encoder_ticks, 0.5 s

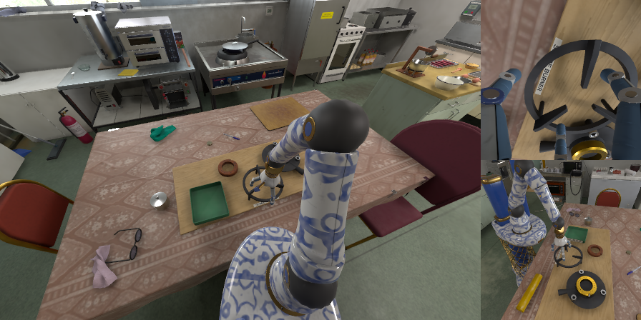R joints -3 27 6 128 -6 21 -5, 431 57 91, 7 2 -100, 94 32 7, 134, tips 0 -76 147, 65 38 146, -65 37 147. Torso joints 535. Base. Camera 17 157 795, 64 5 -77, 8 -100 0
2015,2359,2117,3500,1983,2289,1987,134,0,-76,147,65,38,146,-65,37,147,535,0,0,2048

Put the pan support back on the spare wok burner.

2008,2390,2109,3500,1978,2257,1992,128,0,-72,147,61,35,146,-61,36,147,535,0,0,2048
